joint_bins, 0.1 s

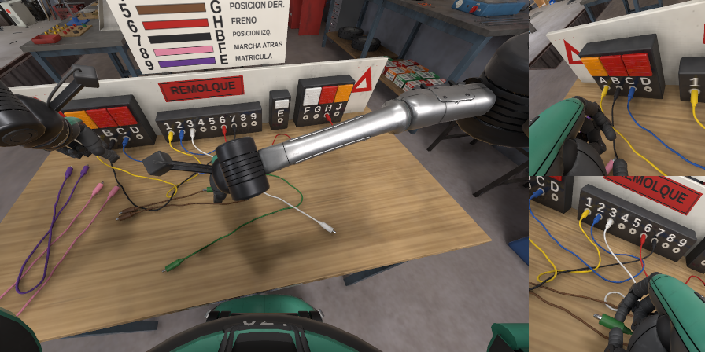R joints 102 19 -104 124 -131 71 -66, 366 108 87, -7 28 -96, 99 12 -3, 0, tips 18 35 106, 19 56 108, 7 45 63, -10 43 56, -22 42 51. L joints 141 93 -134 135 -129 82 -80, 438 355 138, 19 -16 -97, -64 -77 0, 13, tips 17 -27 106, 17 -67 107, 6 -44 74, -10 -41 66, -22 -39 60. Torso joints 256. Base. Head 0 46. Camera 128 0 452, 61 0 -79, 0 -100 0

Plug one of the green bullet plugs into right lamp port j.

128 137 128 128 131 134 136 0 128 128 128 128 128 128 128 128 128 128 128 128 128 128 128 128 128 128 128 128 128 128 34 128 128 128 128 128 128 128 128 128 128 128 128 128 128 128 128 128 128 128 128 128
